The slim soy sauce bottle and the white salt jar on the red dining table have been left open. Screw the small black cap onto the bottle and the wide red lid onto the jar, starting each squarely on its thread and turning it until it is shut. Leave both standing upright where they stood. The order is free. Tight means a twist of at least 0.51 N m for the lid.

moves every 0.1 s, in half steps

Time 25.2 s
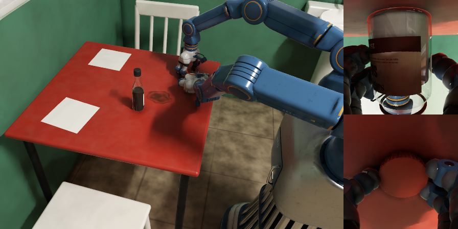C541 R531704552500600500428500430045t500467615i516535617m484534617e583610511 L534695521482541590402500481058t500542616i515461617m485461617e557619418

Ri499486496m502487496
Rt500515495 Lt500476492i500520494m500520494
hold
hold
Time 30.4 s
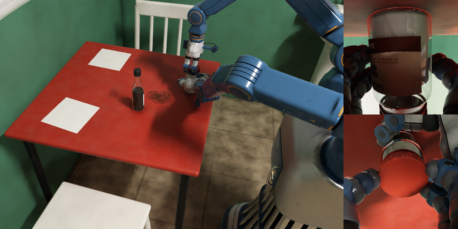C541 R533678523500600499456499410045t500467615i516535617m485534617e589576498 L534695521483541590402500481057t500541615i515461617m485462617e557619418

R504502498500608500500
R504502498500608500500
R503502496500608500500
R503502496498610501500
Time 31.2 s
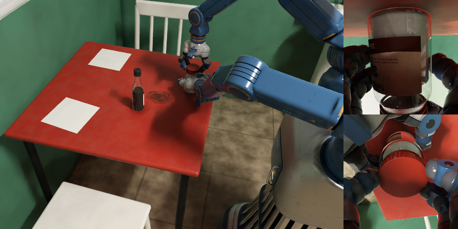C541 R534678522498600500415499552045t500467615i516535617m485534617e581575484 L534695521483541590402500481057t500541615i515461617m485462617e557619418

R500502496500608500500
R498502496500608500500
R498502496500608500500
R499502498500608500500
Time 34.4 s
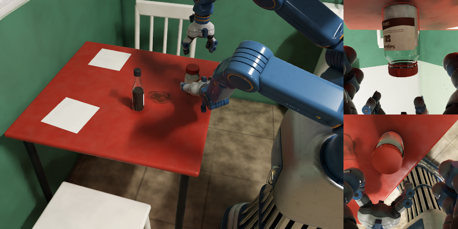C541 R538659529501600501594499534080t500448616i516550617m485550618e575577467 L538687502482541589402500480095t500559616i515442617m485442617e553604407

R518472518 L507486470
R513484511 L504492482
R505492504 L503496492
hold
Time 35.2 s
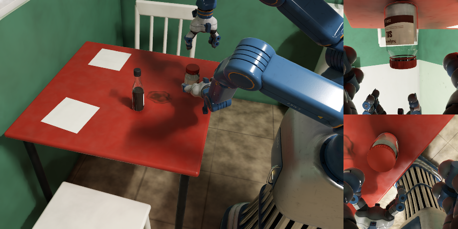C541 R540656531501600501594499534080t500448616i516550617m485550618e577574468 L538685498482541590402500480095t500559616i515442617m485442617e552600404

hold
hold
hold
hold
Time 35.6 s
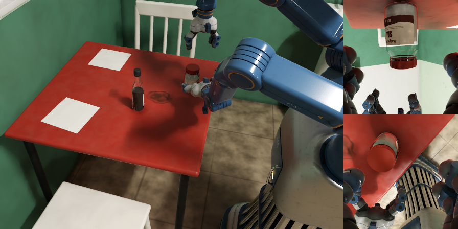C541 R540656531501600501594499534080t500448616i516550617m485550618e577574468 L538685498482541590402500480095t500559616i515442617m485442617e552600404

hold
hold
hold
hold
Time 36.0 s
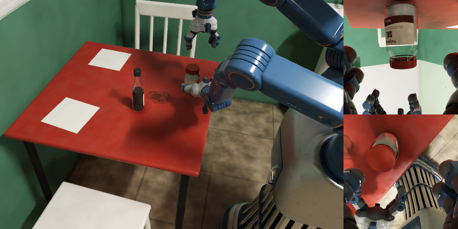C541 R540656531501600501594499534080t500448616i516550617m485550618e577574468 L538685498482541590402500480095t500559616i515442617m485442617e552600404

hold
hold
hold
hold
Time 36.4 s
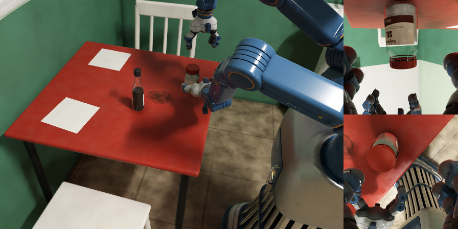C541 R540656531501600501594499534080t500448616i516550617m485550618e577574468 L538685498482541590402500480095t500559616i515442617m485442617e552600404

done
